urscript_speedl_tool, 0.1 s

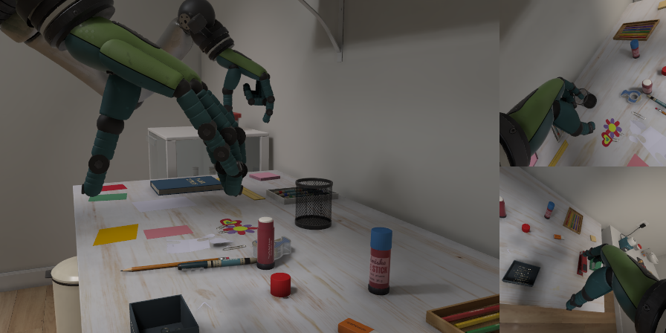R -76 81 384, 1 100 0, 99 -1 14, 96, tips 15 -12 123, 21 106 124, 4 106 125, -13 107 122, -28 104 102. L 0 60 906, 1 100 0, -100 1 7, 37, tips 15 -10 124, 15 -80 125, 6 -44 74, -10 -40 66, -22 -39 60. Camera 306, 0 18 98, 100 0 0

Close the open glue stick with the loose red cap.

speedl(in_tool([-0.039, -0.106, -0.010, -0.01, -0.01, -0.23]), a=5) # right
rq_move(0) # right
set_thumb([0.000, 0.000, 0.000]) # right
set_index([0.000, 0.000, 0.000]) # right
set_middle([0.000, 0.000, 0.000]) # right
set_ring([0.000, 0.000, 0.000]) # right
set_little([0.000, 0.000, 0.000]) # right
speedl(in_tool([0.215, -0.046, 0.082, 0.01, 0.08, 0.22]), a=5) # left
rq_move(174) # left
set_thumb([0.000, 0.042, 0.000]) # left
set_index([0.000, 0.030, 0.001]) # left
set_middle([0.000, 0.000, 0.000]) # left
set_ring([0.000, 0.000, 0.000]) # left
set_little([0.000, 0.000, 0.000]) # left
